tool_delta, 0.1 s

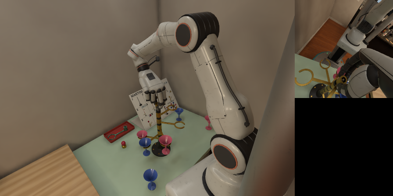R 16 441 734, 1 100 6, 48 5 -88, 18, tips 21 47 176, 33 85 178, 9 87 178, -15 61 80, -31 60 72. Base. Camera 790, -4 48 88, 100 9 0

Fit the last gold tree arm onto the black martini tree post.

R499500509500500500486t500523492i498491497m500486494r500500500l501500500 B500500500
